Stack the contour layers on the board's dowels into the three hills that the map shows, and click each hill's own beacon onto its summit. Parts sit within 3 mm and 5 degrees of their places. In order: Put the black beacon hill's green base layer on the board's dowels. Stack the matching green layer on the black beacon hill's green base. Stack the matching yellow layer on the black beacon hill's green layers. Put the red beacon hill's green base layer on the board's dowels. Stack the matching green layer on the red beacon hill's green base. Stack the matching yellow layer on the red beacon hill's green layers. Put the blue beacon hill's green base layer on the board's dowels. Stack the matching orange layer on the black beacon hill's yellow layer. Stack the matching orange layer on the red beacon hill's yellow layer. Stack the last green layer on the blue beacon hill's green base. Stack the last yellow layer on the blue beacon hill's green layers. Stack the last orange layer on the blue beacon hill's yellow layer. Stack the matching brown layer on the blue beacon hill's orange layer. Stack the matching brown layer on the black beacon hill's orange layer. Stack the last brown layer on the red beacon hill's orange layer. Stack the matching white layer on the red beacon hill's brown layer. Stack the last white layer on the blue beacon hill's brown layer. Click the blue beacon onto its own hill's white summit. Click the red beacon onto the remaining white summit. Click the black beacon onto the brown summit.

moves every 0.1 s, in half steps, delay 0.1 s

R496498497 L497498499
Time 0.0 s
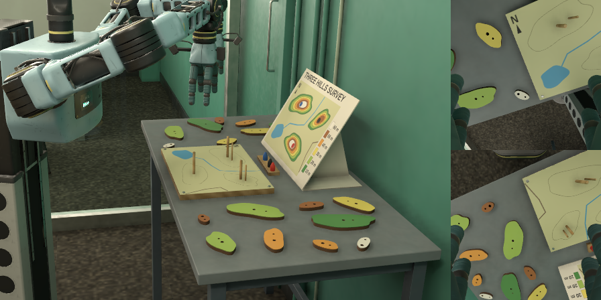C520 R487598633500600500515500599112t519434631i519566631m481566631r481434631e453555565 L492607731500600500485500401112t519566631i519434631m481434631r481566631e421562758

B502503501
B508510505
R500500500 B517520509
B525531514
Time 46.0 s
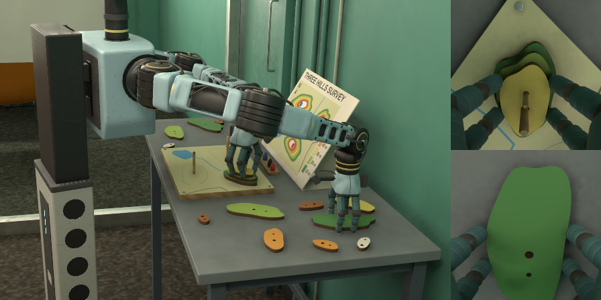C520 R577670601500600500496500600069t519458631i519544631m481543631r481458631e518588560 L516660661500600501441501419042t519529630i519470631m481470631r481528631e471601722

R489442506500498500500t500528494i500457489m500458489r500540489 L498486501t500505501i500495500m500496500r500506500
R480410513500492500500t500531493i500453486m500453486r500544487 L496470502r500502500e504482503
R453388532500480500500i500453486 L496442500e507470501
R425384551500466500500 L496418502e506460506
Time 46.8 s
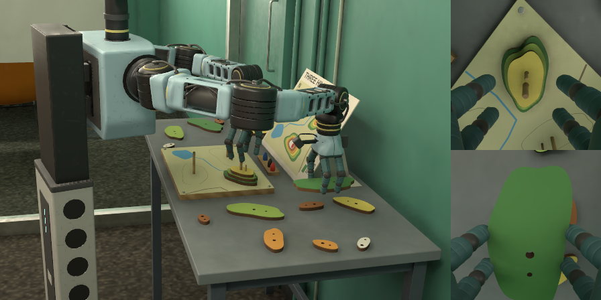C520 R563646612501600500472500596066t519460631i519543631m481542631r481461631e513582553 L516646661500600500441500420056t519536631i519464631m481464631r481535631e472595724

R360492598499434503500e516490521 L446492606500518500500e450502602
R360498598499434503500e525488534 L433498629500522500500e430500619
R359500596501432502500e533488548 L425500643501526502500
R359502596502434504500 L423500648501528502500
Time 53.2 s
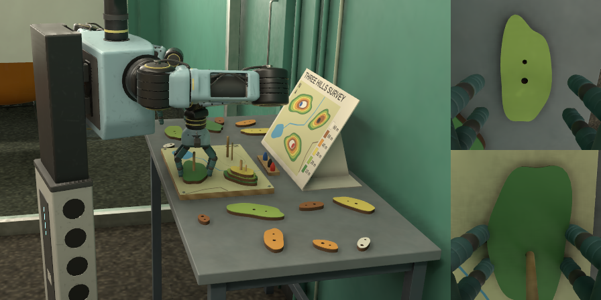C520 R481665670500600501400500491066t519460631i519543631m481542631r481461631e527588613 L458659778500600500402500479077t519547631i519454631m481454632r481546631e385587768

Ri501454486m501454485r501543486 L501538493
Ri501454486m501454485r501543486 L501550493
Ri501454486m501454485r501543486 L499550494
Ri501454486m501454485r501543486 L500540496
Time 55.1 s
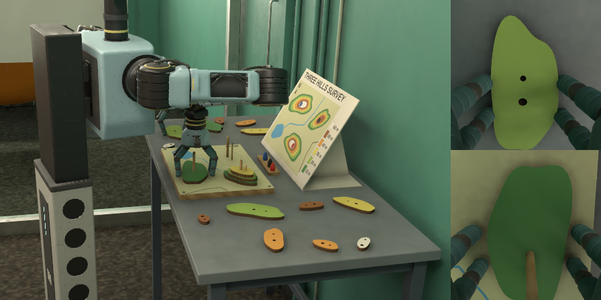C520 R481665670500600500400500491086t519450631i519552631m481551631r481451631e527588613 L459669777500600500402500479056t519535631i519463631m481462631r481536631e387589769

R498442496500500500500i500497500m500498500r500501500 L506390460500532500500
R498414496i500495500 L512384437500554500500
R501400497r500503500 L518398406500582500500
R499402498 L524422385500600500500
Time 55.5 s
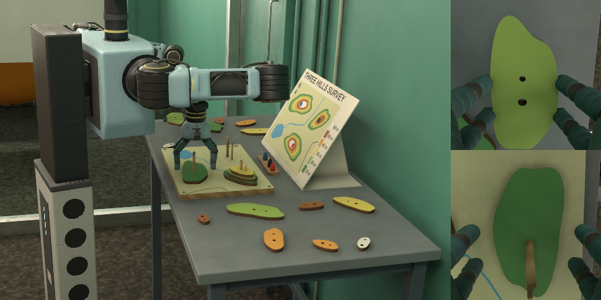C520 R481658670500600501400500491087t519449631i519553631m481551631r481448631e528584612 L460653772500600500400500493055t519534630i519463631m481462631r481535631e384586768

R499426498 L526452370501614502500
R501454497 L527476365501620502500e558508519
R506480494498504501500 L527492361499622503500e576510518
R517492489498512501500 L527498361498622501500
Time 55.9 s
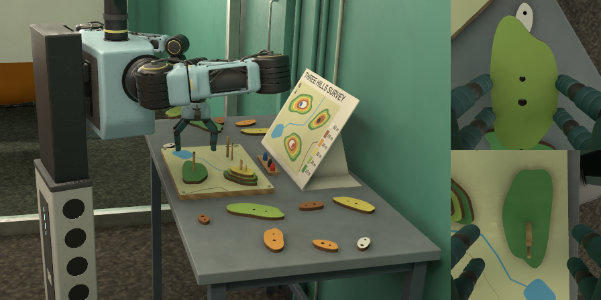C520 R481645670500600501400500491085t519450632i519551631m481550631r481449631e528578610 L464644753500600501413500550055t519534630i519463631m481462631r481535631e389587769

R543498475500530500500 L527500361498622501500
R575498458500548500500 L527502361498622501500
R607500441500568500500e504496384 L527502361500620500500
R629500431500582500500 L527502361498620501500
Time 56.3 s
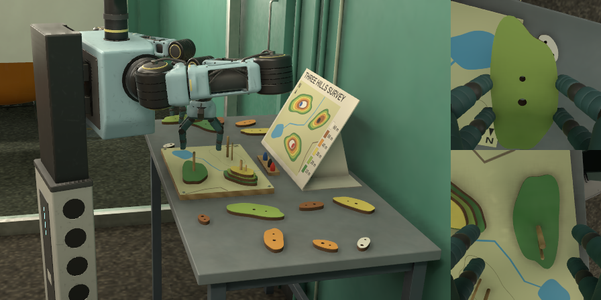C520 R487644667500600500400500504085t519450632i519551631m481550631r481449631e529578603 L468644731500600501464499593055t519534630i519463631m481462631r481535631e404589772

R640500427499592498500 L527502361497620499500e637516476
R646498426499596498500 L525502361497620499500
R650500429499596498500 L526502363499620498500
R652502432499596498500 L526502363499620498500
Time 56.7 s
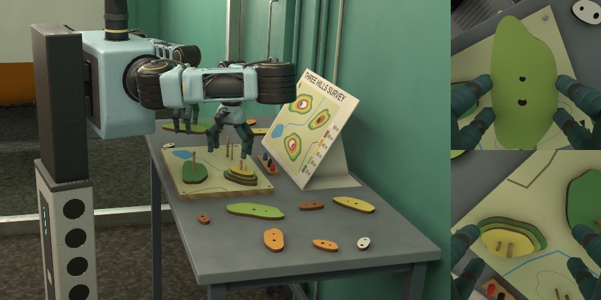C520 R509644656499600500413499550085t519450632i519551631m481550631r481449631e527578582 L473644709500600500531500595055t519534630i519463631m481462631r481535631e426593769

R654510436499596498500 L526502363500620500500
R655518437499596498500e485508463 L526502366498618501500
R655526442499596498500e492506481 L524502376497610499500
R656532444499596498500 L519502392497596499500
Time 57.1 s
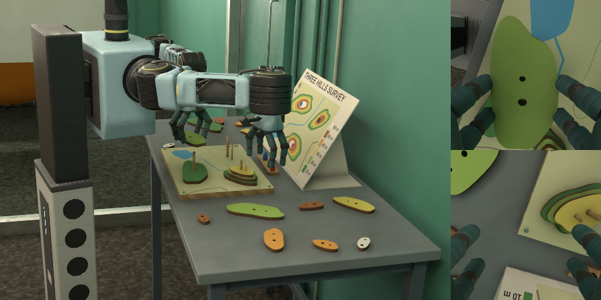C520 R534645645499600501451499587085t519450632i519551631m481550631r481449631e523580570 L478645687500600501584500554055t519534630i519463631m481462631r481535631e449595757

R656536448498596496500 L512502421497570499500
R658538452498596496500 L508500451497544499500
R658540456498596496500
R657538459498594496500 L501500493499508498500
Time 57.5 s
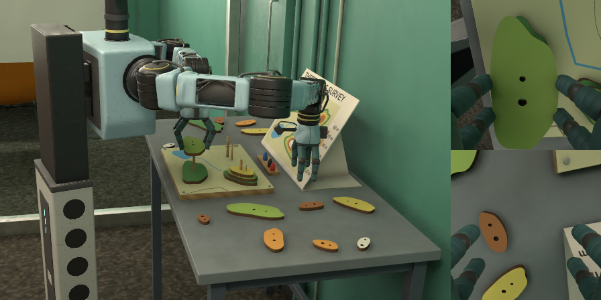C520 R559651636499600500503500600085t519450632i519551631m481550631r481449631e523582570 L480645672499600501599501512055t519534630i519463631m481462631r481535631e461595745

R645536465498588496500
R627532470498576496500
R592524480500556496500
R557516488500536496500
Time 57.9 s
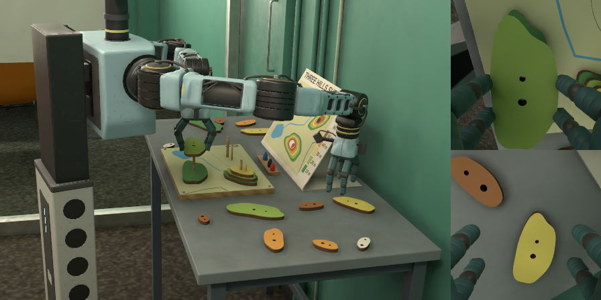C520 R584657630498600500551501586085t519450632i519551631m481550631r481449631e527586581 L481645671500600500600500508055t519534630i519463631m481462631r481535631e461595744

hold
R509500500
hold
hold
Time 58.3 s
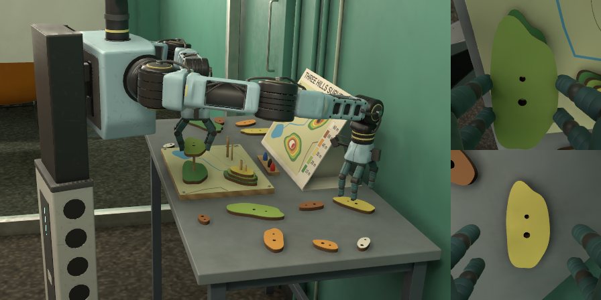C520 R591659628499600500564500577085t519450632i519551631m481550631r481449631e528589587 L481645671500600500600500508055t519534630i519463631m481462631r481535631e461595744

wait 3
R496498502
R496496505 L495498503
hold
hold
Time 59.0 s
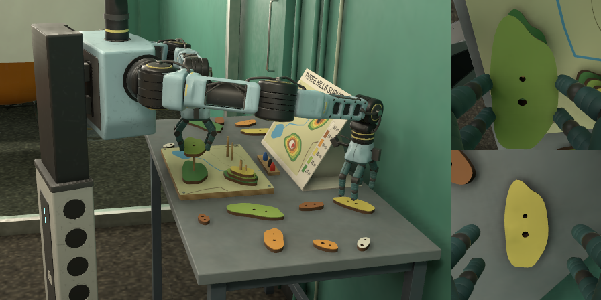C520 R592659629500600500564500577085t519450632i519551631m481550631r481449631e528589587 L481645671500600500600500508055t519534630i519463631m481462631r481535631e461595744

L496500502
hold
hold
Rt499509500i500495500m500495500r500505500 L499502503
L502504504498498501500
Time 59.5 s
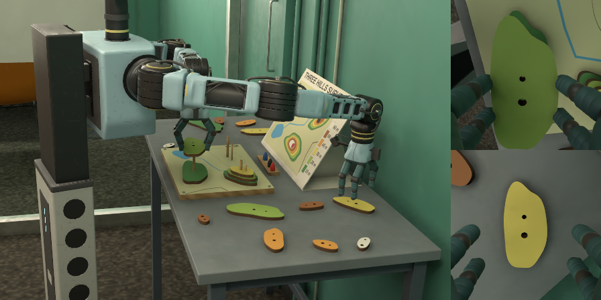C520 R591659629500600500564500577085t519450632i519551631m481550631r481450631e528588588 L481645671500600500600500508055t519534630i519463631m481462631r481535631e461595745

Rt500503500i500495500m500495500r500505500 L502508504
Rt500502500i500495500m500495500r500505500 L501510502
Rt500499499i500499500m500499500r500501500 L498510501498500501500
Rt500508499i500489500m500489500r500511500 L497510499
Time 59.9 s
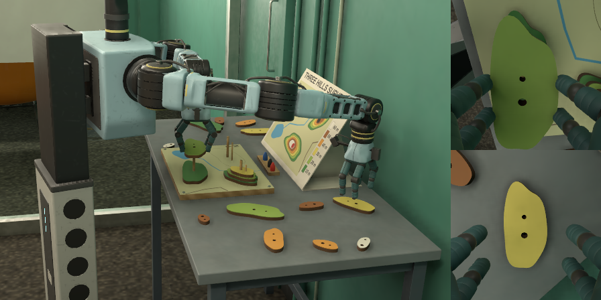C520 R591659629500600500564500577072t518457632i519545631m481544631r481455631e528588588 L481647672499600500600501509055t519534630i519463631m481462631r481535631e461595745

Rt500501500i500497500m500497500r500503500 L496510500
Rt500510500i500484499m500484499r500516499 L496510502
Rt500498500i500502500m500502500r500498500
L498502501
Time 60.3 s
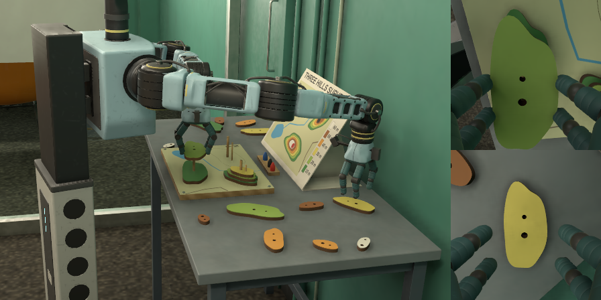C520 R591659629500600500564500577056t518463631i519535631m481535631r481465631e528588588 L481649671499600499600501509055t519534630i519463631m481462631r481535631e460596745

hold
Lt499474493i501545482m501545483r501456482
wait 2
L496508502
L496518502
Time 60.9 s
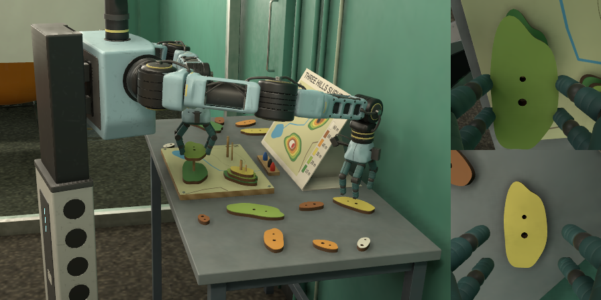C520 R591659629500600500564500577066t518459631i519541631m481541631r481459631e528588588 L481649671499600499600501509055t519534630i519463631m481462631r481535631e460597745

L498528501
L498534501
L497538499
L498542501
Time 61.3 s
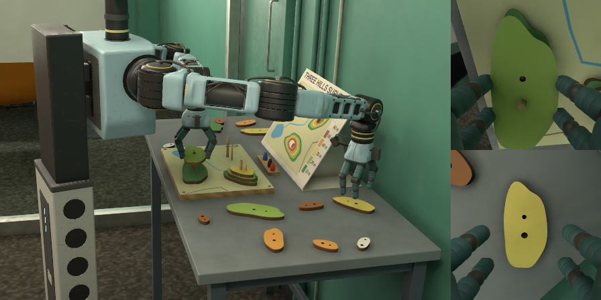C520 R591659629500600500564500577066t518459631i519541631m481541631r481459631e528588588 L481653672499600499600501509055t519534630i519463631m481462631r481535631e460598745

L498542501
L498540501
L498532501
L498524501
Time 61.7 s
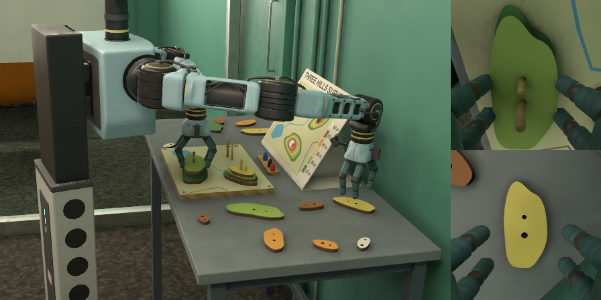C520 R591659629500600500564500577066t518459631i519541631m481541631r481459631e528588588 L481660671499600499600501509055t519534630i519463631m481462631r481535631e459601745

L498514501
hold
hold
hold
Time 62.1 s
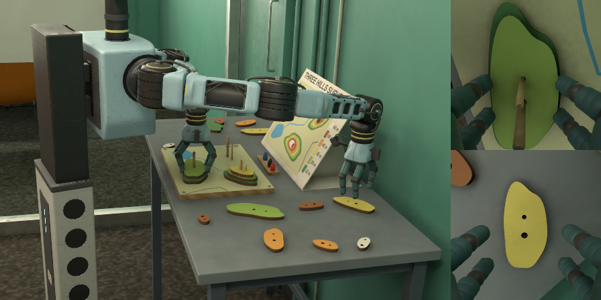C520 R591659629500600500564500577066t518459631i519541631m481541631r481459631e528588588 L481663672499600499600501509055t519534630i519463631m481462631r481535631e459603745

R497514499t500499500m500501500
R497530499e499508512
R497548499
R497552499
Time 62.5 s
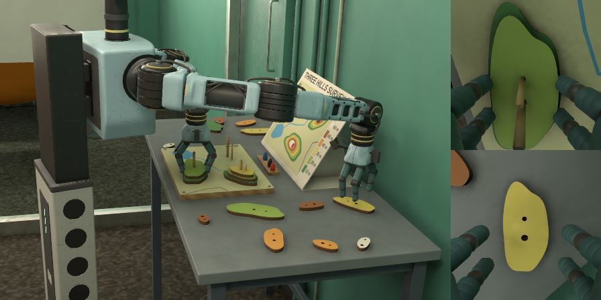C520 R591662629500600500564500577067t518458631i519541631m481542631r481459631e528589588 L481663672499600499600501509055t519534630i519463631m481462631r481535631e459603745

R496548500
R496536500
hold
R497508499
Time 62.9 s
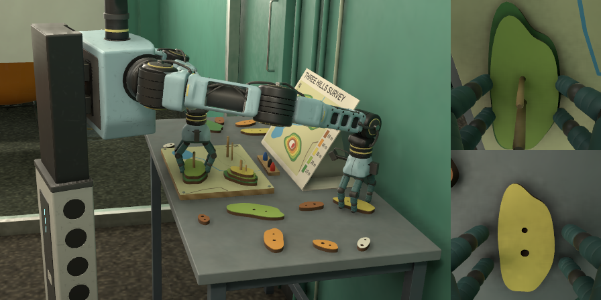C520 R591670629500600500564500577067t518458631i519541631m481542631r481459631e528592590 L481663672499600499600501509055t519534630i519463631m481462631r481535631e459603745

hold
Rr500499500
hold
Ri500501500
Rt500512500i500488500m500488500r500512500 L497500499t500487498i500524495m500525495r500476494
Lt499500500i500501500m500499500r500499500
Rt500512500i500488500m500488500r500512500 L497500499502500499500t500502500i500498500m500498500r500502500
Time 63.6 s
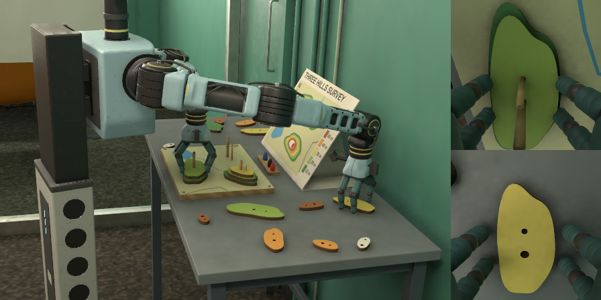C520 R591670629500600500564500577064t518460631i519540631m481541631r481459631e528593591 L481663672499600499600501509055t519534630i519463631m481462631r481535631e459603745

Rt500510500i500488500m500488500r500512500 Lt500504500i500496500m500496500r500504500
R497498499t500505499i500491499m500491499r500508499 Lt500510500i500491500m500492500r500509500
R497488499t500516495i500474492m500474492r500525493 L498498501t500511500i500491500m500491500r500510500
R497462499t500526490i500459483m500459483r500539484 L500492500t500506500i500496500m500497500r500506500
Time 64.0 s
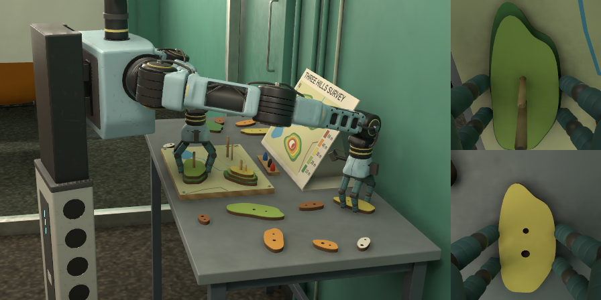C520 R591669629500600500564500577048t518469632i519533632m481534632r481467632e528593591 L481663671499600500600501509066t518540631i519458631m481457631r481540631e459603744

R496426502t500529489i500457480m500456480r500542481 L498480501r500502500
R490398503500502500500t500528490m500457481 L496458500
R480384506500504500500 L496426500i500501500
R459390513500508500500r500541482e494446464 L496410502m500501500e505478502
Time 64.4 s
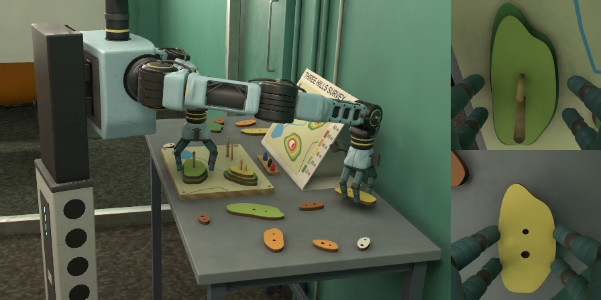C520 R591661629500600500564500577045t518470630i519532631m481532631r481469631e528589588 L481660671499600500600501509076t518546631i519454631m481453631r481546631e459601745

R428408527500514500500 L498408501e510454502
R394436539498522501500 L498428501
R366462551499528503500 L498456501
R350484555499530503500 L497482511500498500500
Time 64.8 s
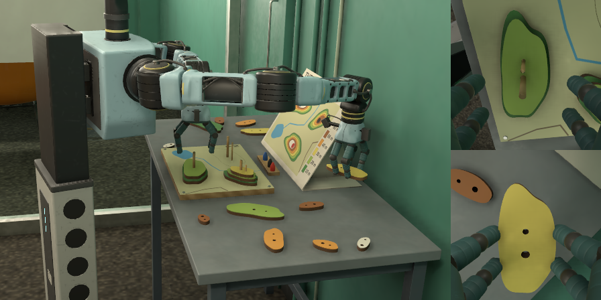C520 R583645632501600500569499573045t518470630i519532631m481532631r481469631e527581580 L481646672500600500600500509076t518546631i519454631m481454631r481546631e461595745

R343496559499532503500 L496498531500494500500
R340500561501532502500 L497506563500488500500
R338500562501532502500e498492496 L497512599500482500500
R338500562502532504500e503492510 L496516632500478500500
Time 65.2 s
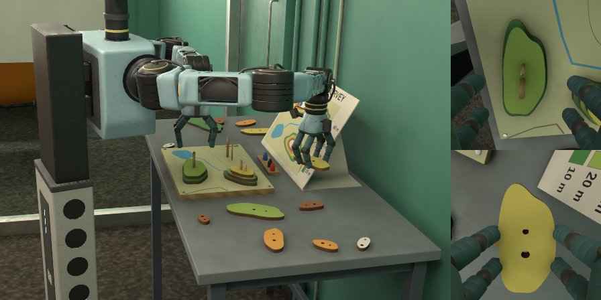C520 R559644641501600500580499560045t518470630i519532631m481532631r481469631e525579574 L481644675500600500599500512076t518546631i519454631m481454631r481546631e458594749

R339502559500532504500e508486528 L495516652502474499500
R339504559500532504500e513492541 L496516661502472499500
R339504559499532503500e516492559 L496516666502470499500
R339504559501532502500e517492570 L497518667502470499500
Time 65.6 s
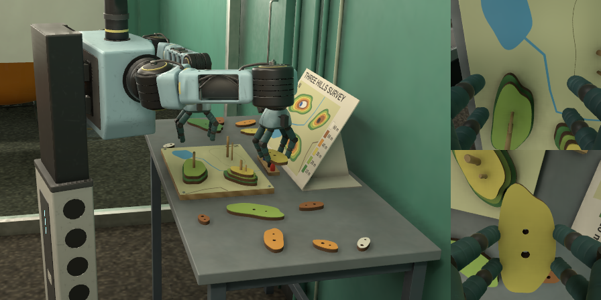C520 R533644652501600500590499544045t519470630i519532631m481532631r481469631e525577576 L481647698500600499597500525076t518546631i519454631m481454631r481546631e440594763

R341504558501532502500 L497518667503470501500
R341504558501532502500 L497518667503472501500
R341504558502532504500 L497516667503470501500
R349502556502530504500 L497516667503470501500
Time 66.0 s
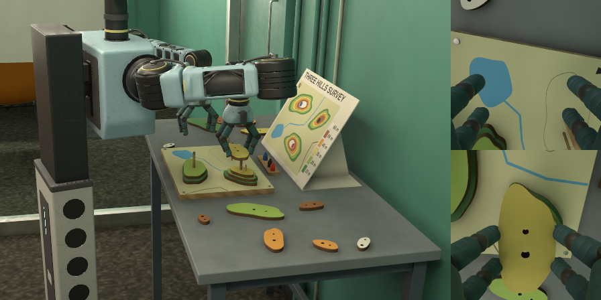C520 R508645661501600500596499528045t519470630i519532631m481532631r481469631e528576589 L481650725500600499591500541076t518546631i519454631m481454631r481546631e419592771

R359502551502528504500 L497516667502470499500
R387502538501522502500 L498516665502470499500
R420502525501516502500e487496573 L498516665502470499500
R455502513 L498516665503470501500
